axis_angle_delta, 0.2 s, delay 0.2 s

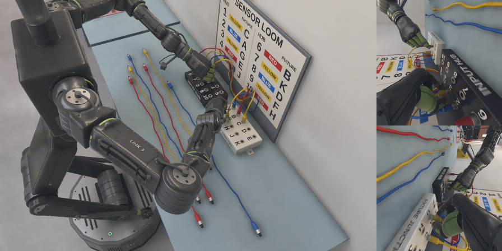R 513 -195 64, 75 -1 -66, 0 100 -1, 10, tips 16 30 124, 15 66 126, 7 44 65, -10 42 57, -22 41 52. L 564 18 65, 74 1 -67, 0 100 1, 10, tips 17 -29 124, 15 -65 126, 7 -44 65, -10 -42 58, -22 -41 52. Base. Camera 95 -758 896, 26 55 -79, 91 -42 0

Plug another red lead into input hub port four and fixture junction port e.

right position: -1.9 0.0 2.2; rotation: -0.89 0.46 -0.02 0.2; gripper: 1.1; thumb: -0.1 -0.2 0.0; index: 0.0 0.0 0.0; middle: 0.0 -0.2 0.7; ring: 0.0 -0.1 0.5; little: 0.0 -0.1 0.5
left position: -1.9 0.0 2.2; rotation: 0.71 -0.30 -0.64 0.3; gripper: 1.2; thumb: -0.2 0.2 0.1; index: 0.0 -0.2 0.0; middle: 0.0 0.0 0.6; ring: 0.0 0.1 0.7; little: 0.1 0.2 0.5
base: 0.0 0.0 0.0
